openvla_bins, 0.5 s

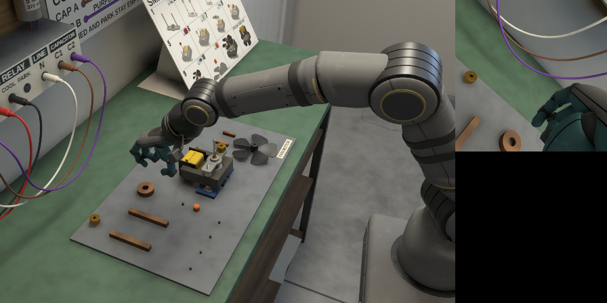R -141 37 956, -3 77 63, -87 -33 37, 20, tips 14 17 91, 14 62 92, 6 36 62. Base. Camera 1608, 3 -77 -63

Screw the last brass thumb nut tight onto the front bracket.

82 156 131 131 78 87 63 128 128 128 128 128 128 128 128 128 128 128 128
